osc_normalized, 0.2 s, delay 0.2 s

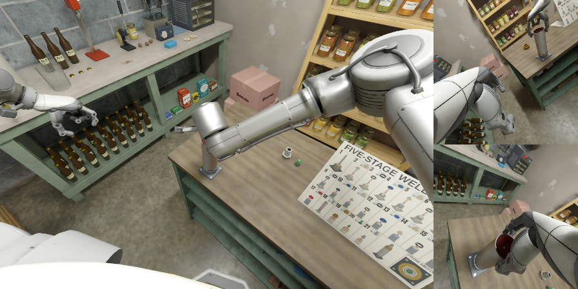R 556 181 190, 0 -1 -100, 97 24 0, 65, tips 12 10 134, 26 92 136, 7 91 135, -11 43 72. L 434 600 252, -4 -6 -100, -86 50 0, 37, tips 13 -14 128, 16 -88 129, 7 -47 80, -11 -43 71. Base. Camera 129 27 708, 62 18 -76, 28 -96 0

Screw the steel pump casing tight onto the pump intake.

[-0.009, 0.004, -0.002, 0.003, 0.012, 0.608, -0.20, 0.000, 0.000, 0.000, -0.002, -0.019, 0.000, 0.000, -0.020, 0.000, 0.000, 0.000, 0.000, 0.000, 0.000, 0.000, 0.000, 0.000, 0.000, 0.28, 0.000, 0.000, 0.000, 0.000, 0.000, 0.000, 0.000, 0.000, 0.000, 0.000, 0.000, 0.000, 0.000, 0.000, 0.000]
